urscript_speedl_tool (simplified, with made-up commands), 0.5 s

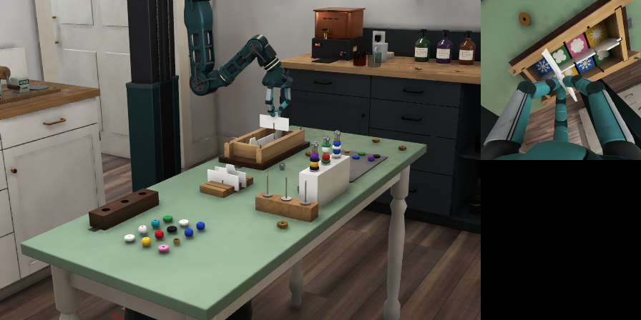R 114 497 2128, -5 100 -6, -100 -4 7, 2, tips 0 -8 151, 11 6 153, -6 4 152. Base. Camera 644, -1 30 95, 100 2 0

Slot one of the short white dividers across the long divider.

speedl(in_tool([-0.041, 0.003, 0.019, 0.01, -0.01, 0.00]), a=5)
rq_move(255)
set_thumb([0.000, 0.000, 0.000])
set_index([0.000, 0.000, 0.000])
set_middle([0.000, 0.000, 0.000])
set_base([0.000, 0.000, 0.000])
